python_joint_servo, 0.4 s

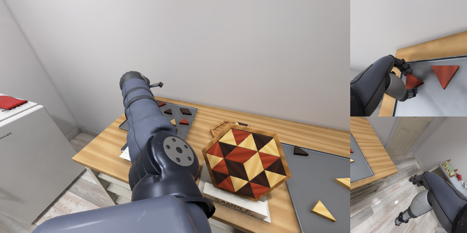R joints 97 38 -56 89 -114 102 -139, 598 -216 341, 0 0 -100, 100 0 0, 96, tips 15 -12 123, 21 106 124, 4 106 125, -13 107 122, -28 104 102. L joints 58 106 -120 38 140 -28 12, 28 940 23, 0 0 -100, 2 -100 0, 41, tips 15 -18 124, 24 -74 125, 6 -74 125, -10 -41 66, -21 -39 60. Torso joints 640. Base. Head 80 37. Camera 66 86 525, 14 78 -61, 98 -18 0
right.servo_j([1.692, 0.671, -0.981, 1.554, -1.988, 1.788, -2.427])
right.gripper.move(0.096)
right.move_thumb(0.015, -0.012, 0.123)
right.move_index(0.021, 0.106, 0.124)
right.move_middle(0.004, 0.106, 0.125)
right.move_ring(-0.013, 0.107, 0.122)
right.move_little(-0.028, 0.104, 0.102)
left.servo_j([1.013, 1.859, -2.098, 0.672, 2.445, -0.495, 0.216])
left.gripper.move(0.041)
left.move_thumb(0.015, -0.018, 0.124)
left.move_index(0.024, -0.074, 0.125)
left.move_middle(0.006, -0.074, 0.125)
left.move_ring(-0.010, -0.041, 0.066)
left.move_little(-0.021, -0.039, 0.060)
torso.move(0.640)
base.move(0.000, 0.000, 0.000)
head.move(1.391, 0.650)

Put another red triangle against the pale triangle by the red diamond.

right.servo_j([1.691, 0.673, -0.980, 1.554, -1.987, 1.788, -2.428])
left.servo_j([0.834, 1.967, -1.841, 0.825, 2.336, -0.513, 0.246])
left.gripper.move(0.021)
left.move_thumb(0.016, -0.030, 0.122)
left.move_index(0.023, -0.067, 0.124)
left.move_middle(0.006, -0.068, 0.124)
left.move_ring(-0.010, -0.041, 0.061)
left.move_little(-0.020, -0.040, 0.055)
base.move(0.000, 0.000, 0.001)
head.move(1.390, 0.649)
